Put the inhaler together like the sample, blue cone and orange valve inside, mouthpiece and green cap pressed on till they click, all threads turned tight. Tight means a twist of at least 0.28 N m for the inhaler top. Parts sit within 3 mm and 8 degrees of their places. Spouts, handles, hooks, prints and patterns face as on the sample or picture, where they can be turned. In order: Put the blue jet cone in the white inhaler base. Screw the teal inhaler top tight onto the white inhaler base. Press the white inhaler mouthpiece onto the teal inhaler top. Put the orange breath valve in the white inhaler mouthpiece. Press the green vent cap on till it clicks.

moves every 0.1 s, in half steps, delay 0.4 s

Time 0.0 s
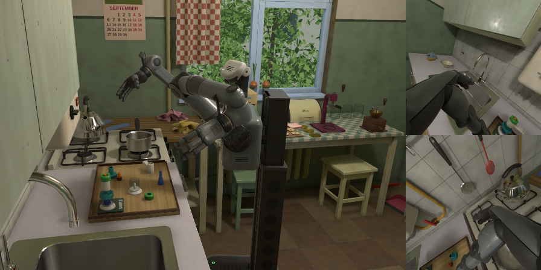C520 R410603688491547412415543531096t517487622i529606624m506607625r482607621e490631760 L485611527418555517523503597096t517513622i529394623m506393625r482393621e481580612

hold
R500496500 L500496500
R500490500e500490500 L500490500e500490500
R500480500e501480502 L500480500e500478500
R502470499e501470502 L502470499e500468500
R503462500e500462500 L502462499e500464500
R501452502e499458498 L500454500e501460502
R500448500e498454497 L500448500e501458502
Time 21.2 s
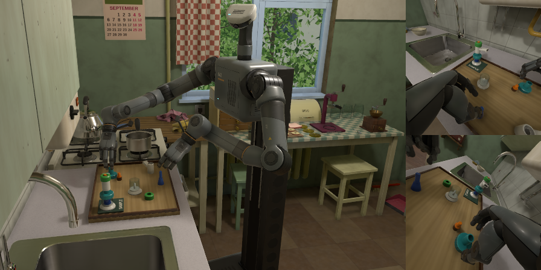C520 R402666611500600496497496400059t517509624i527584625m506585625r487540567e454610708 L463659591456581539541480589013t517474624i525433625m506456575r487460567e566633544

L500504500
L501512502
L500520503500500497500
L498526504
L495524506499500498500
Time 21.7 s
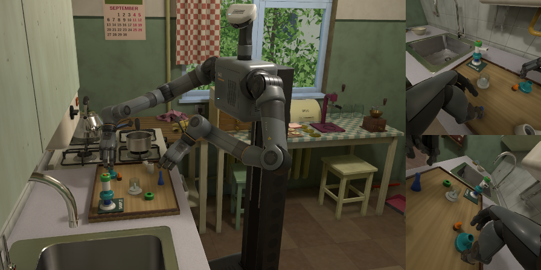C520 R402666611500600496497496400059t517509624i527584625m506585625r487540567e454610708 L463659591455581539541480589013t517474624i525433625m506456575r487460567e566633543

L493522508
L492518509
L492518509t500496500i500503500
L492514506t500494500i500505500
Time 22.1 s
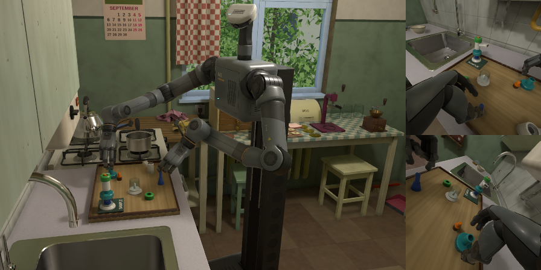C520 R402666611500600496497496400059t517509624i527584625m506585625r487540567e454610708 L463664592457581539540479589013t517474624i525433625m506456575r487460567e566633544

L494508505t500494500i500505500
L497504502t500494500i500506500
Lt500495500i500506500
Lt500495500i500506500
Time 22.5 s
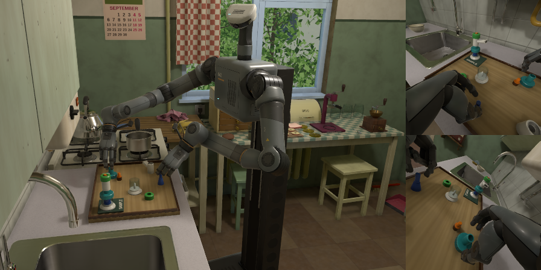C520 R402666611500600496497496400059t517509624i527584625m506585625r487540567e454610708 L461668594457582538540480589010t517472624i525435625m506456575r487460567e565635546

Lt500498500i500503500
Lt501493497i500506497m500500499r500500499
Lt501487495i499512495m500500497r500500497
L500496500t502483494i499516493
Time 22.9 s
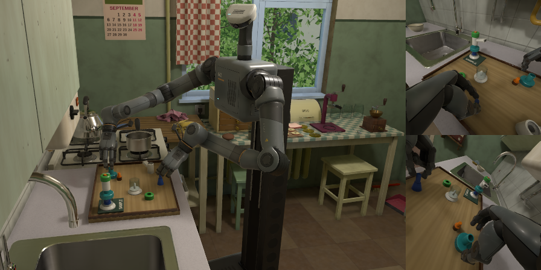C520 R402666611500600496497496400059t517509624i527584625m506585625r487540567e454610708 L460669594457582538540480589001t517466624i525441625m506456575r487460567e564636547

L502492499i499515494m500500497r500500497
L503480498t504485495m500500497r500500497e497494490
L504468492i499515494m500500497r500500497
L501456482m500500497r500500497
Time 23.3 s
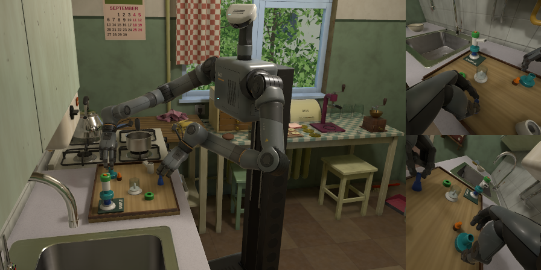C520 R402666611500600496497496400059t517509624i527584625m506585625r487540567e454610708 L460669594457582538540480589000t516464623i524442625m506456573r487460565e564636547

L496450472
L481448462m500500497r500499497
L464452457e471482479
L446462456e458484482
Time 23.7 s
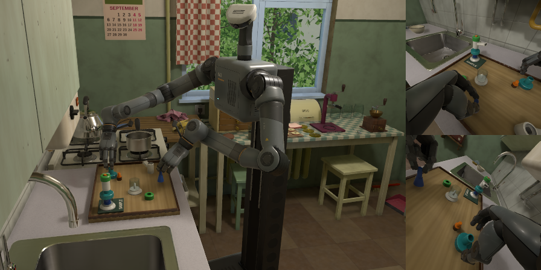C520 R402666611500600496497496400059t517509624i527584625m506585625r487540567e454611708 L461664593457582538540479589000t515463623i524442625m506456569r487460561e564634545

L434474460t505486495m500500497r500499498e450488488
L430484465e449490496
L432494471e453492501
L446506479e464494502
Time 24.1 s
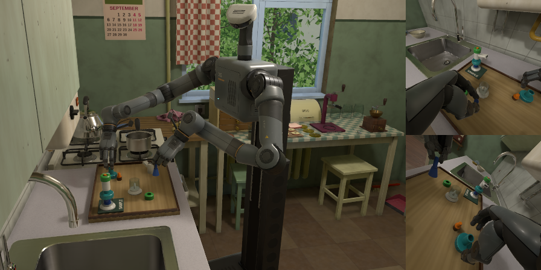C520 R402666611500600496497496400059t517509624i527584625m506585625r487540567e454611708 L455653584457582538540480589000t515463623i524442625m506456566r487459558e561631542

L462512484e477498503
L478512491e487500503
L490510497
L497506500
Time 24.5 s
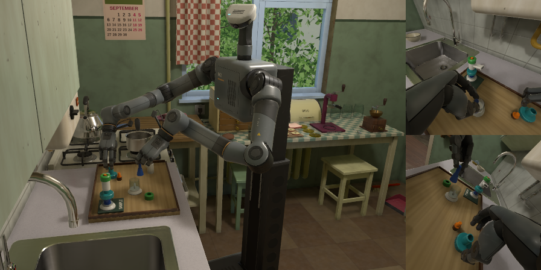C520 R402666611500600496497496400059t517509624i527584625m506585625r487540567e454610708 L440651577457582538540479589000t516463623i524442625m506456564r487458556e550629540

hold
hold
R499506498 L501504502502500499500
R498514497 L501508502
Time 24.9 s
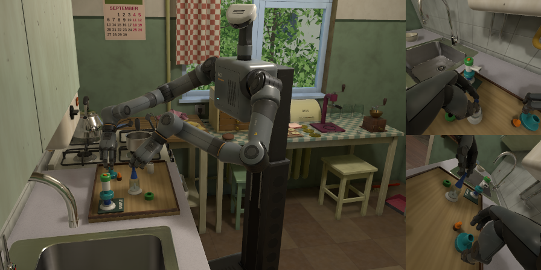C520 R402666611500600496497496400059t517509624i527584625m506585625r487540567e454611708 L436653576457582538540480589000t516463623i524442625m506456564r487458556e546629541

R496522495 L500514500503500500500
R496526495498500501500 L500522500503500500500
R499526496 L501526502502500499500
R499526498 L501526502
R500524500 L500524500
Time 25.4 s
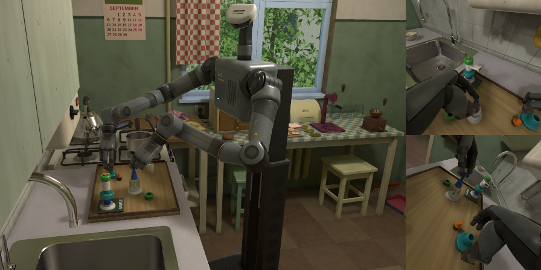C520 R401667611500600496497496400059t517509624i527584625m506585625r487540567e454611707 L436654576457582539540479589000t516463623i524442625m506456564r487458556e546629541

R502522499t500502500i500497500m500497500 L500522500
R500518500t500505500i499495500m500495500 L500520500t506486495i499516493m500499500r500499500
R500512500i499495500m500495500 L500518500
Rt500504500i500495500m500495500 L500514500
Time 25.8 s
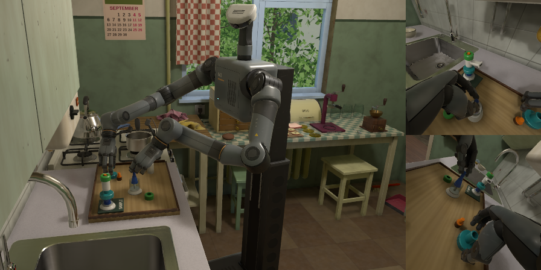C520 R401673610499600495497495400059t517509624i527584625m506585625r487540567e455613705 L436660576458581540540478589000t516463623i524442625m506456564r487458556e548630542

Rt500504500i500495500m500495500 L501510502t503489497i499512496
R500500500t500504500i500495500m500495500 Lt501496499i500504499
Rt500499500i500495500m500495500 Lt499500500i500499500
Rt500502500i500499500m500499500 Lt500501500i500499500
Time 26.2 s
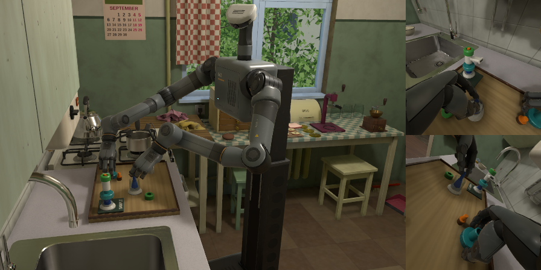C520 R401677610499600495497495400051t517513624i527580625m506580625r487540567e456615704 L436664576458581540540478589000t517464623i524443625m506455564r486457556e548631543

Rt500509499i500497500m500497499r500500498 Lt500501500i500498500
Rt501517497i500496499m500496498r500500497 Lt500502500i500498500
Rt501517497i500494499m500494498 Lt500503500i500497500
Rt501517497i499491499m500491498r500500497
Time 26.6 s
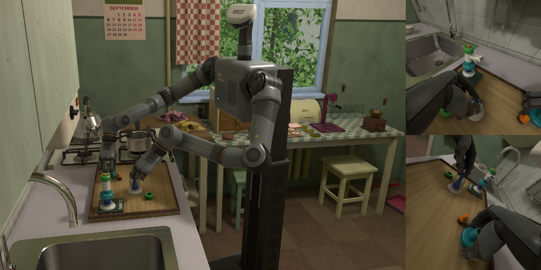C520 R401677610499600495497495400045t517514624i526576625m506576625r487540567e456615704 L436665576458581540540478589000t517465624i524442625m506455564r486457556e549632544

Rr500500497 Lt500503500m500501505r500502504
Li500499500m500502507r500503506
Rr500500497 Lm500502507r500502508
Lm500500506
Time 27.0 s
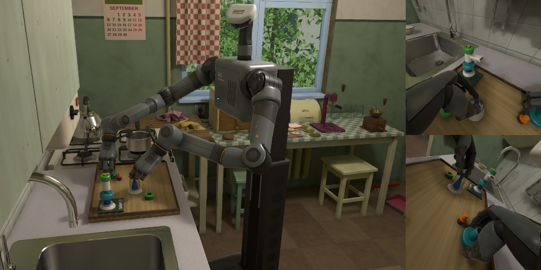C520 R401677610499600495497495400043t517517623i526577625m506576624r487540564e456615704 L436665576458581540540478589004t516467624i525439625m506455564r486457556e549632544

Lt501500500m500499504r500500504
Rr500501498 Lm500499503
hold
Lr500500501
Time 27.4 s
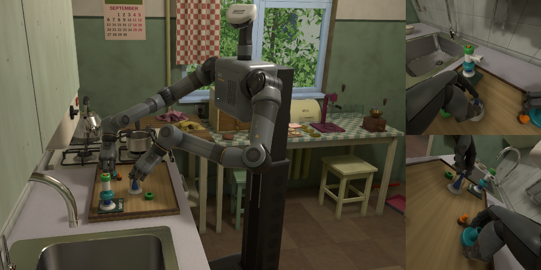C520 R401677610499600495497495400042t517517623i526576625m506575625r487540561e456615704 L436665576458581540540478589006t516470624i525437625m506457570r487460562e549632544

Rr500501498
Rt502520496i499488498m500489497r500501499
R500496500500498500500t503533491i499482496m500483495 L502496499
R500488500t504540487i498478494m500479493 L502490496
R501472494500492500500t504540486 L505484494502504503500e509490485
R502456486500486500500t505542485i498478494m500479492 L509478488506508505500t500503500i500498500
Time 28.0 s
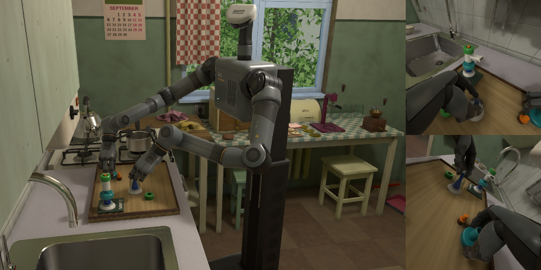C520 R401677610499600495497495400042t517517623i526576625m506575625r487542558e456615704 L436665576458581540540478589007t517470624i525437625m506456574r487460567e549632544

R504442469500478500500 L511478479510514510500t500508500i501492500
R511436451500470500500 L511480471514520515500t500513500i501487500
R518440435500466500500 L512484460518522517500t500516500i502484500
R528448425500464500500e481468429 L513486452518524517500
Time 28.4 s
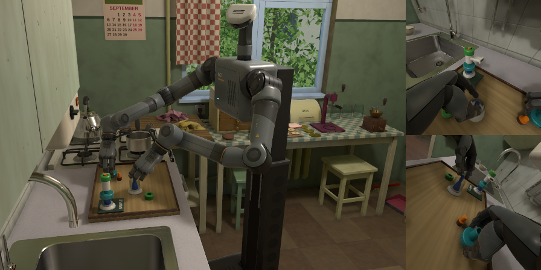C520 R401675610500600495500495400041t516517623i526575625m506574625r486542557e455614704 L436663576457581541541477588007t517470624i525437625m506456574r487460567e550631542

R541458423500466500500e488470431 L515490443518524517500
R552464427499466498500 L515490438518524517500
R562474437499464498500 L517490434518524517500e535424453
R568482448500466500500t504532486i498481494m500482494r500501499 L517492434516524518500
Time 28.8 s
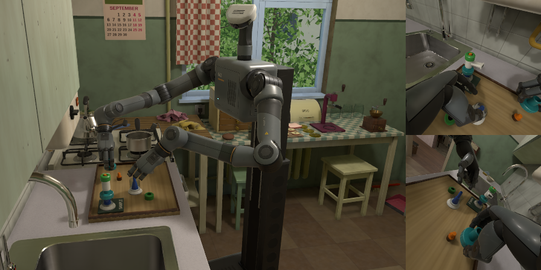C520 R403662600500600495521495402040t516518624i526575625m506574625r486542557e451608694 L438659570457572554555473579025t517482624i526425625m506456575r487460567e559626536

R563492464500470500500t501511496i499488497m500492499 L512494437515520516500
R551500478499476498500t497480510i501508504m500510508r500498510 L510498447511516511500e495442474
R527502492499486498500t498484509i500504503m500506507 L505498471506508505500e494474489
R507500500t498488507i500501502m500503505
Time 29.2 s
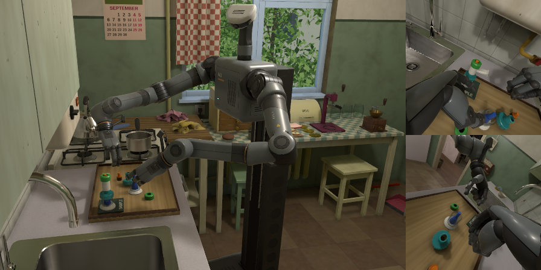C520 R414654584502600495546494411000t520550614i525559621m506556618r486542557e449603680 L442657558461558571571470564034t517488624i527419625m506456575r487460567e568614527

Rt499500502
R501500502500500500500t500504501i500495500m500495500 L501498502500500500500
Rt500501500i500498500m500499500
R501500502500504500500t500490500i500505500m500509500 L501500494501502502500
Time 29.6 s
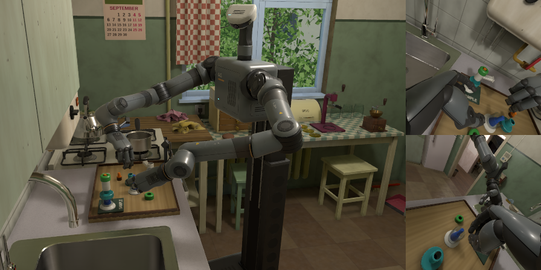C520 R425653578503600495561494421005t517540621i525563624m506559624r487541564e450603675 L444656547465548580580472552034t517488624i527419625m506456575r487460567e568601521

R499502506500510500500t500484500i501511500m500516500 L503502488502504503500
R498506514500518500500t500481500i502516500m500519500 L505498476506510505500
R500506520500528500500t500481500i502517500m500518500 L507496467510516510500
R504504525500534500500t500484500i501515500m500515500 L508492458513518513500
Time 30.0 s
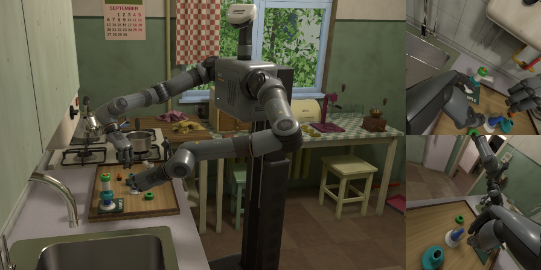C520 R425653579503600495561494421001t517539624i525559625m506555625r487541567e450603674 L444655547465548580581472552034t517488624i527419625m506456575r487460567e568601521

R504500525500536500500i501510500m500510500 L512490453515520513500
R504496525500538500500 L513492452517522515500
R504494525500538500500 L513498452515522516500
R501496524501538502500 L509504455514520515500
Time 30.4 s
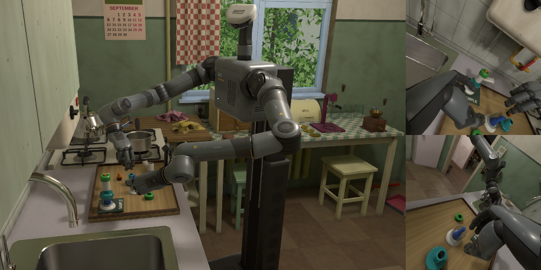C520 R425654581503600495550494414039t517520624i526575625m506575625r487541567e450606681 L445655543468543585585474545035t517489624i527419625m506456575r487460567e567605523

R501498524501538502500 L507508460511518511500
R501504522500538500500 L507510470508512507500
R503510520500538500500 L507506482505508504500
R503520518500536500500 L504504492
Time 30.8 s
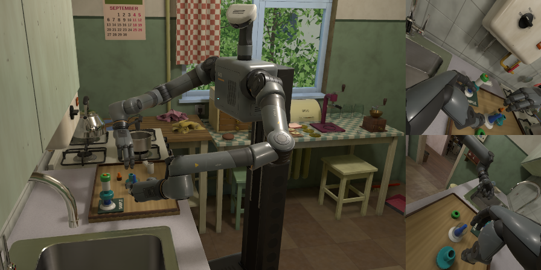C520 R425653586501600494524494403058t517510624i527584625m506584625r487541567e451609694 L448653532478529593594479528035t517489624i527419625m506456575r487460567e562614527

R504530515500536500500
R503542510500534500500
R502550506500532500500 L500500500500500500500
R501544504500524500500
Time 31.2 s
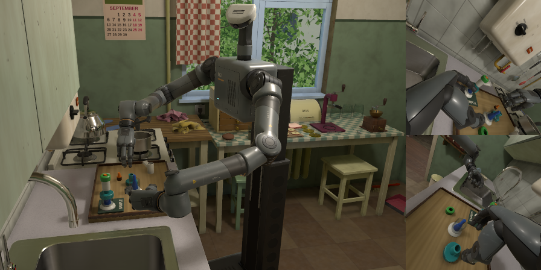C520 R425654591499600494496494400059t517509624i527584625m506585625r487541567e454612703 L449654526486521597597484518035t517489624i527419625m506456575r487460567e552617529

R501530502501514502500
R498514501501506502500
R500506500500502500500
hold
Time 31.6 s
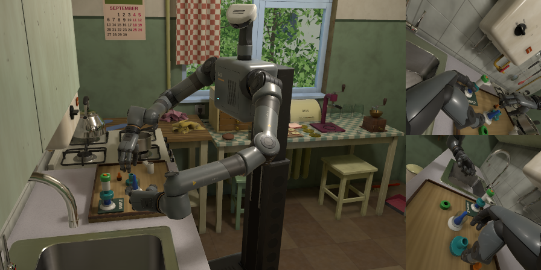C520 R426663594498600495470494405059t517509624i527584625m506585625r487541567e459619706 L449654525486521597597484517035t517489624i527419625m506456575r487460567e551617530

hold
R500504500
R500510500
R502520499
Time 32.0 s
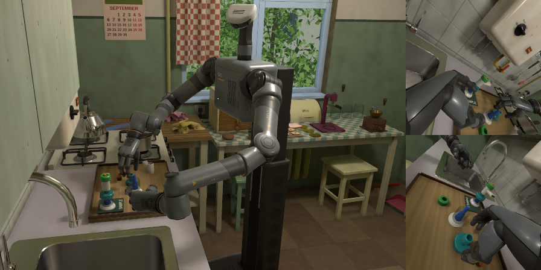C520 R426667594497600495464494407059t517509624i527584625m506585625r487541567e462622705 L449654525486521597597484517035t517489624i527419625m506456575r487460567e551617530

R502526499
R500526500
R500524500
R500524500
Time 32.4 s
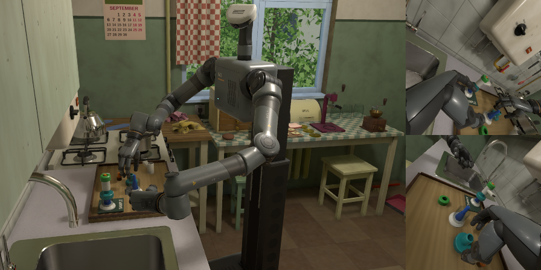C520 R426668594497600495464494407059t517509624i527584625m506585625r487541567e462622705 L449654525486521597597484517035t517489624i527419625m506456575r487460567e551617530

R500522500t500503500i500497500m500497500
R500516500t500506500i500495500m500495500
R500510500m500495500
R500506500t500504500i500495500m500495500
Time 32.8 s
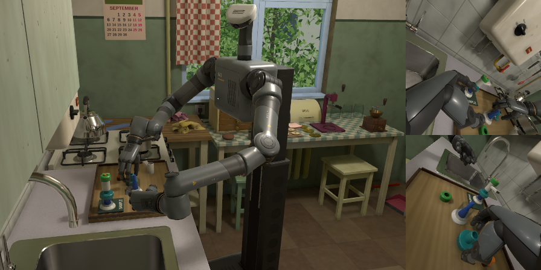C520 R426674593497600495464494407059t517509624i527584625m506585625r487541567e463624704 L449654525486521597597484517035t517489624i527419625m506456575r487460567e551617530

Rt500503500i500495500m500495500
Rt500504500i500495500m500495500
Ri500495500m500495500
Rt500506499m500497499
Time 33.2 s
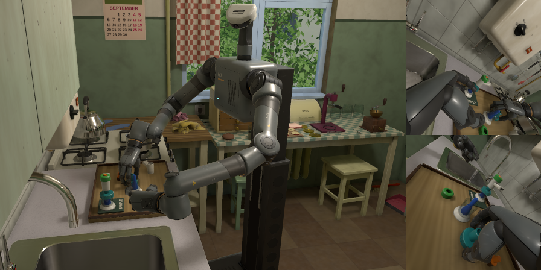C520 R426677593497600495464494407050t517514624i527580625m506580625r487541567e464625704 L449654525486521597597484517035t517489624i527419625m506456575r487460567e551617530

R500498500t502522495i499490498m500490497r500500498
R500494500t503537489i499483496m500484494r500500497
R498488501500498500500t504540487i498480495m500481493
R498476504500492500500t504541486i498477494m500478492r500500497
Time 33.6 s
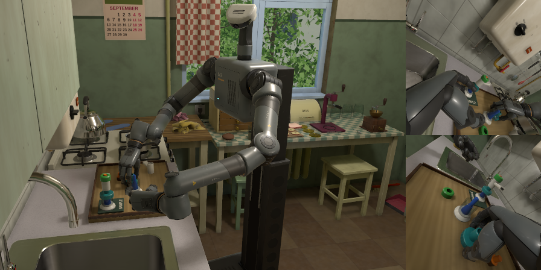C520 R426678593497600495464494407044t517515624i526576625m506576625r487541567e464625704 L449654525486521597597484517035t517489624i527419625m506456575r487460567e551617530

R498464507500484500500r500500497
R491456512500476500500e468456514
R487450515500470500500r500500497
R485452519502468499500
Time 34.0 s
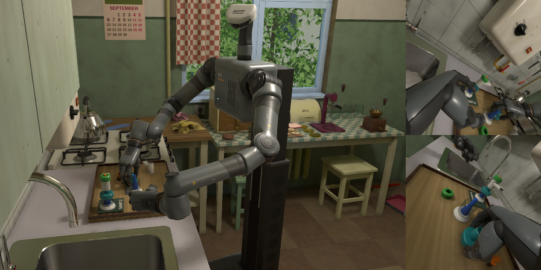C520 R426676593497600495464494407040t516518623i526575625m506575624r487541564e464625704 L449654525486521597597484517035t517489624i527419625m506456575r487460567e551617530

R485456519500468497500
R485462517499466498500t506541485m500479493r500501497
R486466511500466500500
R491470502500468500500
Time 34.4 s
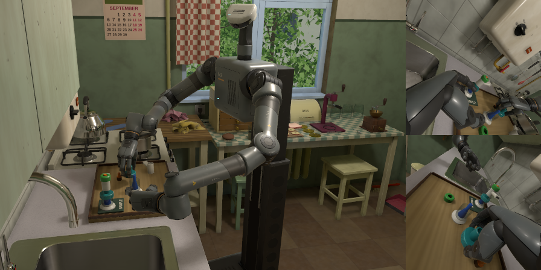C520 R424667596497600495480494402040t516518624i526575625m506575624r487541561e458617707 L449654525486521597597484517035t517489624i527419625m506456575r487460567e551616530

R498474494500468500500
R503478485500466500500r500501499
R510480474502466499500
R517486467502468499500
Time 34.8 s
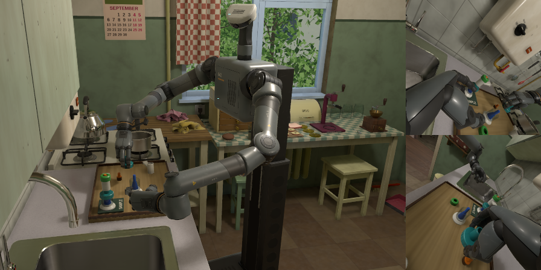C520 R421659599499600494505494400040t516518623i526575625m506575624r487542558e453608708 L449654525486521597597484517035t517489624i527419625m506456575r487460567e551616530

R521490459500468500500
R525496453500468500500
R528498448500466500500
R528504448500466500500
